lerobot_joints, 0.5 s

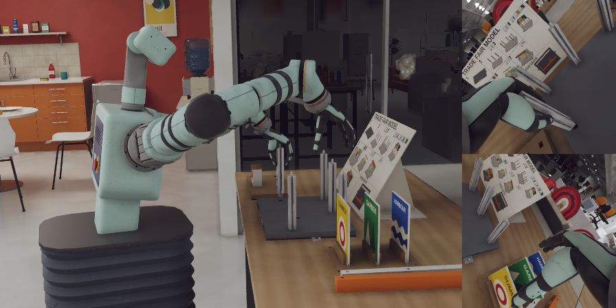R joints 101 105 -74 111 122 -76 42, 479 -367 1135, 0 0 -100, 98 20 0, 81, tips 13 -10 103, 18 89 104, 3 90 105. L joints 73 43 -45 113 87 -113 94, 513 66 1005, 0 0 -100, -96 27 0, 15, tips 14 -26 104, 17 -54 105, 3 -53 105. Torso joints 225. Base. Camera -163 -1654 1413, 28 94 -20, 96 -29 -3
{"right_j1.pos": 100.7, "right_j2.pos": 105.1, "right_j3.pos": -73.5, "right_j4.pos": 110.8, "right_j5.pos": 121.5, "right_j6.pos": -76.1, "right_j7.pos": 41.7, "right_grip.pos": 100, "right_thumb_x.pos": 12.6, "right_thumb_y.pos": -10.3, "right_thumb_z.pos": 103.3, "right_index_x.pos": 17.8, "right_index_y.pos": 89.0, "right_index_z.pos": 104.3, "right_middle_x.pos": 3.4, "right_middle_y.pos": 89.6, "right_middle_z.pos": 105.3, "left_j1.pos": 72.6, "left_j2.pos": 42.9, "left_j3.pos": -44.8, "left_j4.pos": 113.4, "left_j5.pos": 87.3, "left_j6.pos": -113.0, "left_j7.pos": 93.5, "left_grip.pos": 18, "left_thumb_x.pos": 13.8, "left_thumb_y.pos": -26.0, "left_thumb_z.pos": 104.2, "left_index_x.pos": 17.1, "left_index_y.pos": -54.0, "left_index_z.pos": 105.2, "left_middle_x.pos": 3.2, "left_middle_y.pos": -52.9, "left_middle_z.pos": 104.6, "t1.pos": 225.1, "forward.pos": 0.0, "left.pos": 0.0, "turn_left.pos": 0.0}

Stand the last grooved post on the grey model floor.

{"right_j1.pos": 100.7, "right_j2.pos": 105.1, "right_j3.pos": -73.5, "right_j4.pos": 110.8, "right_j5.pos": 121.6, "right_j6.pos": -76.0, "right_j7.pos": 41.6, "right_grip.pos": 100, "right_thumb_x.pos": 12.6, "right_thumb_y.pos": -10.3, "right_thumb_z.pos": 103.3, "right_index_x.pos": 17.8, "right_index_y.pos": 89.0, "right_index_z.pos": 104.3, "right_middle_x.pos": 3.4, "right_middle_y.pos": 89.6, "right_middle_z.pos": 105.3, "left_j1.pos": 69.3, "left_j2.pos": 43.2, "left_j3.pos": -42.2, "left_j4.pos": 113.2, "left_j5.pos": 86.0, "left_j6.pos": -107.8, "left_j7.pos": 84.5, "left_grip.pos": 1, "left_thumb_x.pos": 14.3, "left_thumb_y.pos": -36.2, "left_thumb_z.pos": 101.1, "left_index_x.pos": 17.3, "left_index_y.pos": -49.0, "left_index_z.pos": 104.1, "left_middle_x.pos": 3.4, "left_middle_y.pos": -48.5, "left_middle_z.pos": 102.7, "t1.pos": 225.1, "forward.pos": 0.0, "left.pos": 0.0, "turn_left.pos": 0.0}
